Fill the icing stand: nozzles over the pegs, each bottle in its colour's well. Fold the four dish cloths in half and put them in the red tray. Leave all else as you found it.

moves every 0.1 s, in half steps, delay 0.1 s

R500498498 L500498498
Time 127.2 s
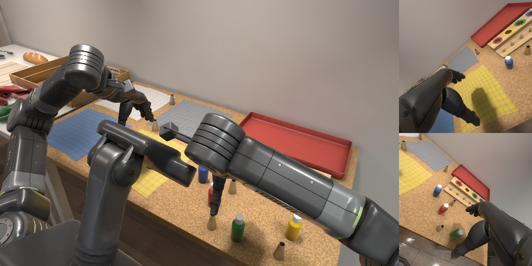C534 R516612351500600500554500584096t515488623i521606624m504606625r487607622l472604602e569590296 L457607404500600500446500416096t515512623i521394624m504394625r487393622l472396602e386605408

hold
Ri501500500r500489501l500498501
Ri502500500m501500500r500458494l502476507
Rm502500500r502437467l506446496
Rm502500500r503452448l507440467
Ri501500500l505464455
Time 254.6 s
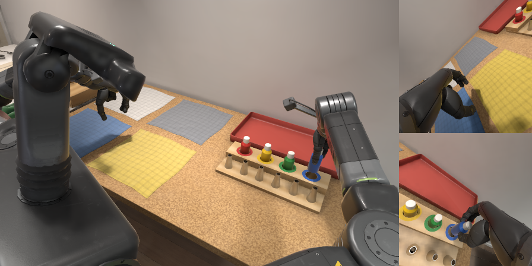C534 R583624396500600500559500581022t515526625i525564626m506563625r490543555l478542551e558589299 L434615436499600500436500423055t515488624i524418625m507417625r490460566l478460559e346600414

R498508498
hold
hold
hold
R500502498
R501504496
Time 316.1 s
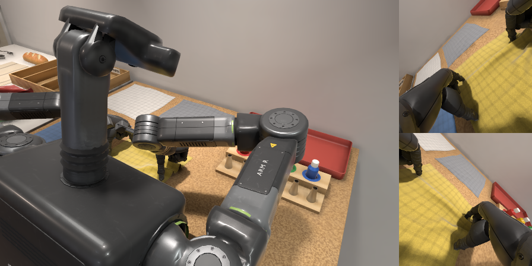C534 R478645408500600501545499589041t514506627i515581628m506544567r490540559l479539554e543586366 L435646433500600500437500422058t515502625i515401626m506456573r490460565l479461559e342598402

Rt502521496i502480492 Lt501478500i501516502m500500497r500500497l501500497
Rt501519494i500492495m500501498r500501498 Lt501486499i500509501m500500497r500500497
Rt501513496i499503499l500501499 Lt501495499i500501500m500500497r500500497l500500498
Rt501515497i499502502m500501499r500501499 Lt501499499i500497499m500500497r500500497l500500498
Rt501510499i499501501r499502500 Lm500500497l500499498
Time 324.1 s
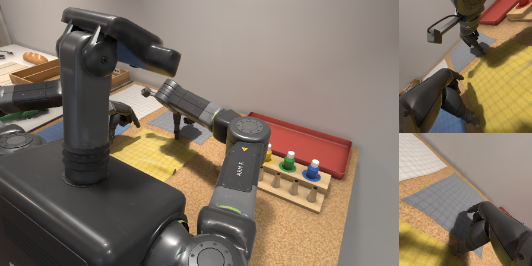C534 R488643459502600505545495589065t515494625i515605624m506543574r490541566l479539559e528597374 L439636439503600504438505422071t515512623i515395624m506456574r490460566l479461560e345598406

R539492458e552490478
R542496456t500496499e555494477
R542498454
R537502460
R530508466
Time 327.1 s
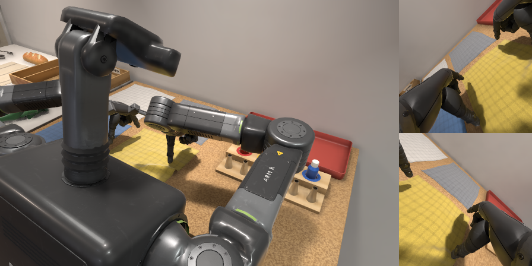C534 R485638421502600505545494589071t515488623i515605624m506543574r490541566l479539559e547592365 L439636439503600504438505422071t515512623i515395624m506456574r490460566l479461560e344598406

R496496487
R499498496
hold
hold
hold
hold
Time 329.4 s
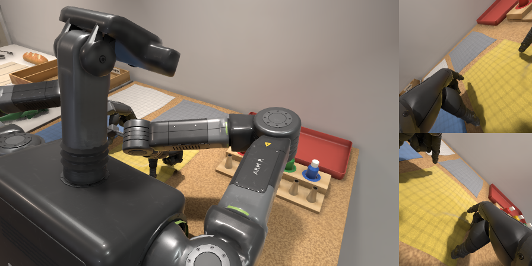C534 R475644403503600505545494589071t515488623i515605624m506543574r490541566l479539559e541587368 L439636439503600504438505422071t515512623i515395624m506456574r490460566l479461560e344598406

R497512493
R494506487
R492506485
R491508482
R491508480t502495499
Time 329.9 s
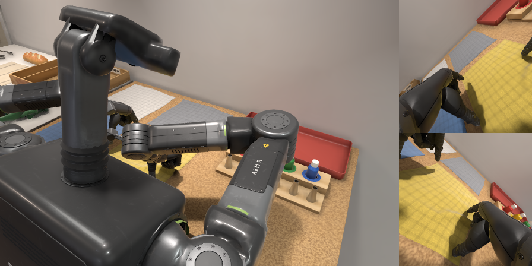C534 R474646402502600504545495589067t514492624i515605624m506543574r490541566l479539559e540589368 L439636439503600504438505422071t515512623i515395624m506456574r490460566l479461560e344598406

R489508480t502492498
R489510480t503488497
R489510480t503485495
R493510483t504482494
R494510487t504482494
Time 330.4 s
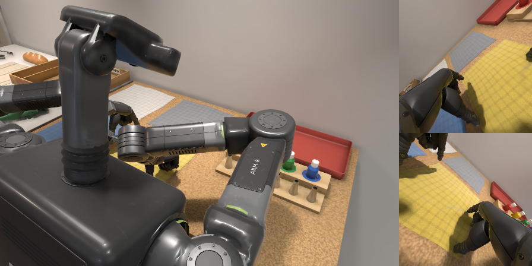C534 R472646399502600504545496589063t514496624i515605624m506543574r491541566l479539559e538589369 L439636439503600504438505422071t515512623i515395624m506456574r490460566l479461560e344598406

Rt504488496
Rt505494498
hold
Rt503500500
Rt498501501
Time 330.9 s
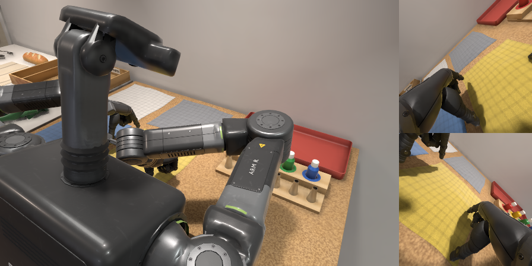C534 R472646398502600504545495589075t518484621i515605624m506543574r491541566l479539559e538590369 L439636439503600504438505422071t515512623i515395624m506456574r490460566l479461560e344598406

Rt501502501
R500498498t496503501 L502498498
R502490498t501503500 L506502499
R506480503t502502501 L510506500
R514476514t500502501 L512510500
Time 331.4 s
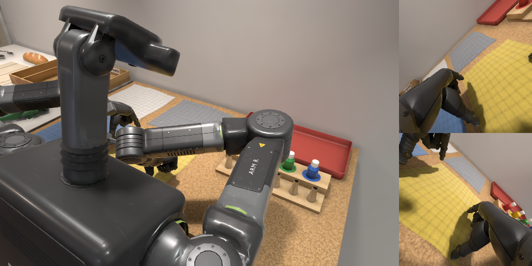C534 R472645398502600504545495589072t517487621i515605624m506543574r490541566l479539559e538589369 L440636439503600504438505422071t515512623i515395624m506456574r490460566l479461560e345598406

R524480528t496501502e518484489 L514514500500500498500
R532490538t498500501e525486486 L518518501
R535496544t500499500 L518520501
R535498544t500499500 L514520500
R534500540 L508518499
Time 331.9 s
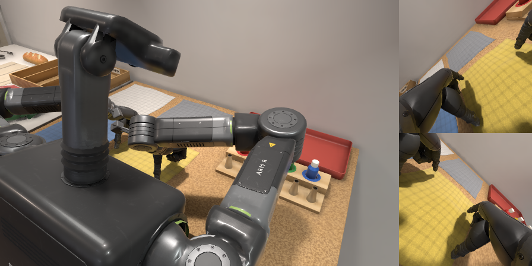C534 R478642407503600505545495589071t516488623i515605624m506543574r490541566l479539559e543587366 L444641440504600504438505422071t515512623i515395624m506456574r490460566l479461560e348599409

R527508531 L502518498
R517518521 L500514498
R509520510 L500512498
R504516503 L500508498
hold
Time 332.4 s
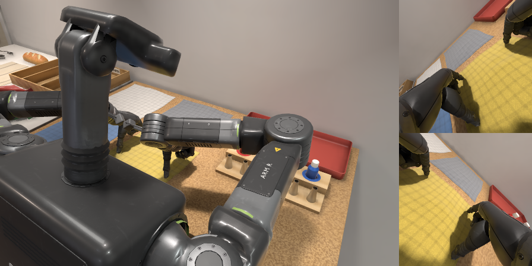C534 R483646414502600505545495589072t515487623i515605624m506543574r490541566l479539559e546589365 L444646440504600504438506422071t515513623i515395624m506456574r490460566l479461560e348600410

R501506496t501502501
hold
hold
R504506501 L504500503
R507506505t501503501 L507500507
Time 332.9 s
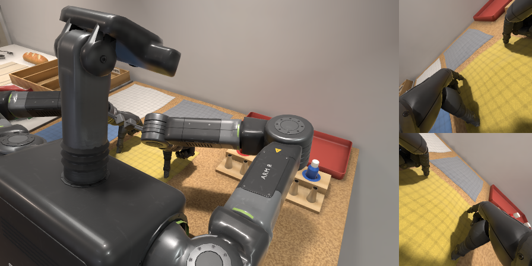C534 R483646414502600504545496589073t515486622i515605624m506543574r490541566l479539559e546590365 L444646440503600504438505422072t515513623i515395624m506456574r490460566l479461560e348600410

R511504510 L508500512
R510504512t501506502 L510500512
R510502512t500509503 L510498514t500495502
R510502514t500511504 L510498514
R512500514t500512505 L510498514t500493503
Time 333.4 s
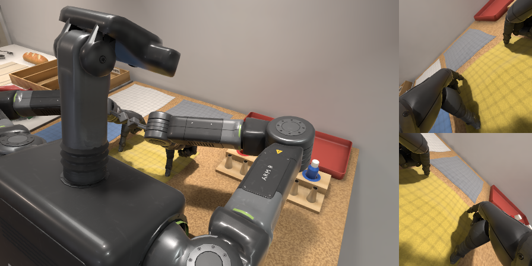C534 R485646417502600504545496589077t516482620i515605624m506543574r490541566l479539559e547590364 L446646443503600504438505422075t515516622i515395624m506456574r490460566l479461560e350601413

R512500512t500513505 L510498512
R509502508t500514504 Lt500493503
Rt500514504 Lt500493502
Rt500515504
Rt500515504 L502500500t500493503
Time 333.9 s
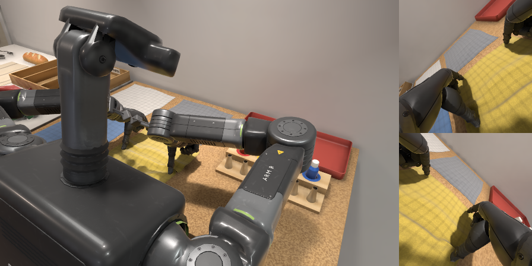C534 R487646419502600504545496589075t516484622i515605624m506543574r491541566l479539559e548590364 L448646445503600504438505422072t515513622i515395624m506456574r490460566l479461560e352601414

Rt500515504
Rt500516504
hold
Rt499516504
R507504505505500497500 L503500505502500498500
R511504510t500516504 L507502509505502497500
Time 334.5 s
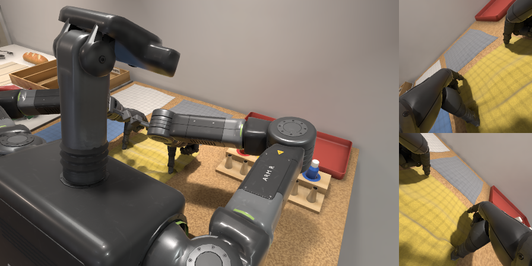C534 R486646419502600504545496589073t515486622i515605624m506543574r490541566l479539559e548590364 L448646445503600504438505422071t515512623i515395624m506456574r490460566l479461560e352601414

R512504514507500497500t500516504e500494500 L508502512
R512504514t500516504 L510502512
R514504514t500517504 L510502514
R512506512 L510502512t499491503
R509506510 Lt499490503
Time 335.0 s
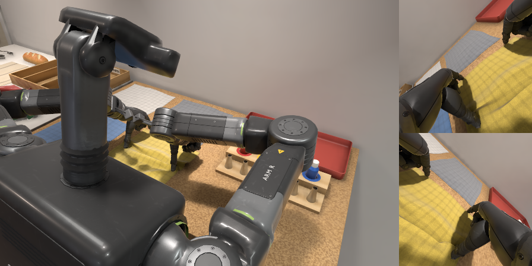C534 R488646422502600505544494589071t515488623i515605624m506543574r490541566l479539559e548589364 L449646448504600505437506423074t516515622i515395624m506456574r490460566l479461560e353602415

R507506505 Lt499489503
Lt499488503
hold
Lt500489503
hold
Lt500489503
L502502502
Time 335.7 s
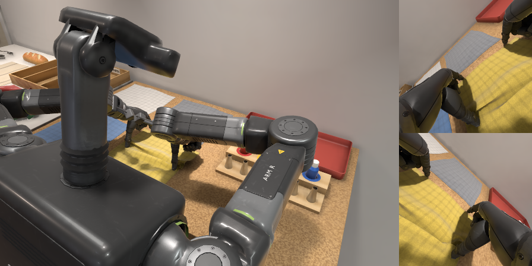C534 R489646422502600505544494589071t515488623i515605624m506543574r491541566l479539559e548590364 L450646448504600505437506423071t515512623i515395624m506456574r490460566l479461560e354602416

hold
Rt500515504
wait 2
R503500496 L498496498
R499496492502502498500t500514504 L495490493
R494496485500500500500 L490490484500498500500
R490496476498500500500t500507502 L484494475498500502500t499496501
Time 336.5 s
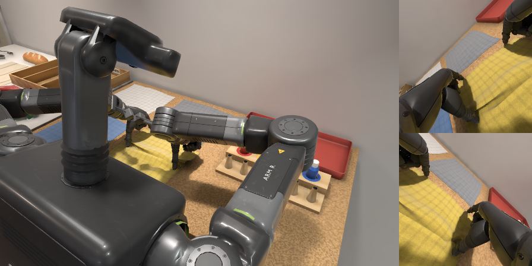C534 R488645422502600505545494589065t515494625i515605624m506543574r491541566l479539559e548589364 L449645448504600505437506423065t515506625i515395624m506456574r490460566l479461560e353602415

R487498469498500502500t500503501 L481496470497500504500t500506499
R483498467498500502500t500497499 L479498470497500504500t500509498
R485500467496500501500t500493498 L481498470495500503500
R487500469496500501500t500491498 L481500470495500503500t500504499
R490500476t500491498 L486500477
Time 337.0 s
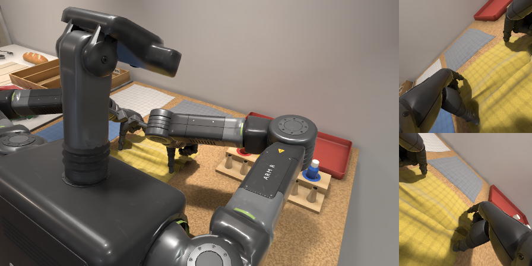C534 R485645415501600502545498589061t515498626i515605624m506543574r491541566l479539559e548589364 L444645441502600502437503422069t515510624i515395624m506456574r490460566l479461560e349601411

R493502483498500502500t500493498 L491502482498500502500
L495500491
R499500496
L500498498
hold
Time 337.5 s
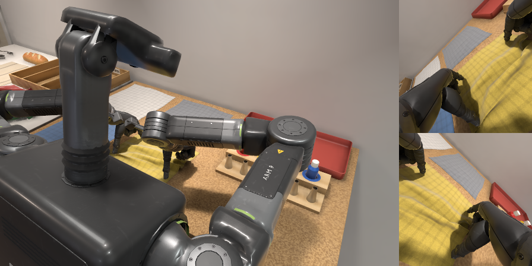C534 R483646412500600500545500589071t515488623i515605624m506543574r490541566l479539559e548590364 L442645438501600500437501422071t515512623i515395624m506456574r490460566l479461560e347600409

hold
Rt500510501i500495501 Lt500494501i500505501
Rt500516501i500490501 Lt500488501i500511501
Rt500515501i500487501 Lt500486501i500512501
Rt500513500i500487500 Li500508499
Rt500513500i500487500 Li500509499
Rt500507500i500488500 Lt500496499i500511500
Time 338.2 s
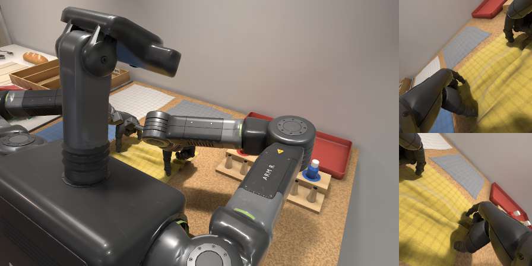C534 R483646412500600500545500589045t515506624i515590625m506543574r490541566l479539559e547590364 L442645438501600500437501422049t515497626i515410626m506456574r490460566l479461560e347600409

Rt500505500i500494500 Lt500491499i500511500
Rt500503500i500495500 Lt500489500i500505500
Lt500495500i500501500
Rt500503500i501495500 Lt500495500i501509499m500500499r500500499l500500499
Rt501515497i502483497m500500497r500500498l500500498 Lt500501500i500502500m500500501r500500499l500501500
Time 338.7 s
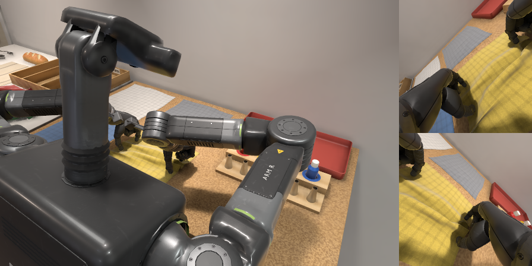C534 R483646412500600500545500589030t515515624i515578625m506543574r490541566l479539559e547590364 L442645438501600500437501422033t515487624i515422625m506456574r490460566l479461560e347600409

Rt502525495i503475494r500500497 Lt500499500i500502500m500500501
Rt501517497i501484497m500500497l500500497 Lt500498500i499497501r500500501
Rt499487502i498516503m500500502r499500502l500500502 Li500498500
Ri497523505r499500502l500500502 Ll500499500
Rr500500502
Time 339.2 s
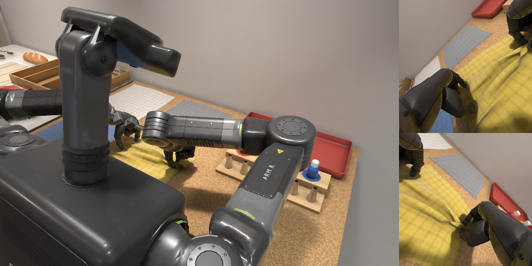C534 R483646412500600500545500589005t516532622i516561623m507543572r490540564l479539557e547590364 L442645438501600500437501422029t515484625i515424626m506456575r490460566l479462560e347600409

Ri500504500r500500501l500500501
hold
hold
Rt500506501i500495500
Rt500505500 L500500498
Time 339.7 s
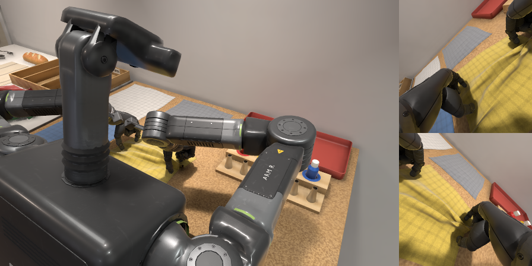C534 R483646412500600500545500589028t515517624i515577625m506543574r490540566l478539560e547590364 L442645438501600500437501422029t515484625i515423625m506456575r490460567l479461560e347600409

Rt500505500i500495500 L501502496
Rt500505500i500494500 L501504496
Ri500494500 L503504496500500502500
Rt500504500i500494500
Rt500505500i500494500 L500504498
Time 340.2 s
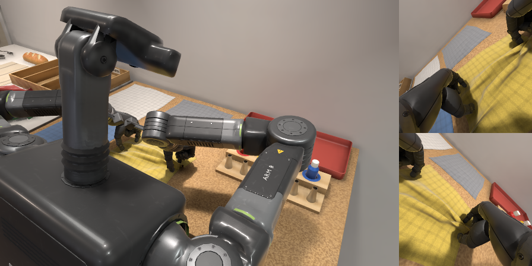C534 R483645412500600500545500589016t515524625i515567626m507543574r490540566l478539560e547590364 L442646438500600500437500422029t514484624i515423625m506456575r490460567l479461560e348600409

Rt500505500i500494500 Lt501499500
Rt500506500i501494500
Rt500506500i501494500
Rt500506500i501494500
Rt500507499i501494499 Lt501496500i500503500
